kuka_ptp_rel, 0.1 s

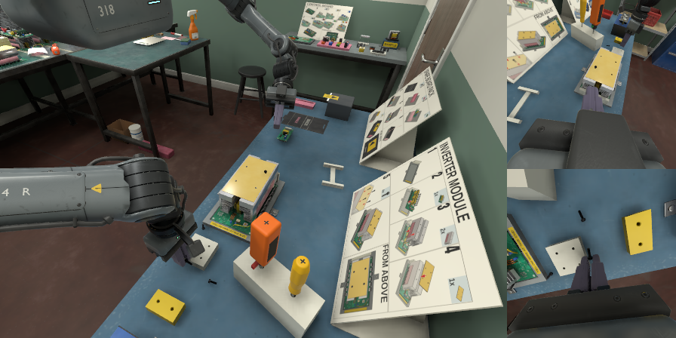R joints 35 56 -71 112 -67 -37 -41, 324 -257 49, 5 4 -100, -11 -99 -5, 8. L joints 0 67 -30 113 -37 17 33, 376 199 176, 22 -84 -50, -97 -26 0, 0. Torso joints 516. Base. Camera 579 -473 584, -29 70 -65, 91 41 4

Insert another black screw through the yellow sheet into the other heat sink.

R: PTP_REL {A1 -2.20, A2 0.99, A3 1.56, A4 3.70, A5 4.60, A6 -1.79, A7 6.57}
R: GRIP(5.6)
L: PTP_REL {A1 0.05, A2 0.01, A3 0.01, A4 -0.03, A5 -0.03, A6 0.03, A7 0.00}
L: GRIP(0.2)
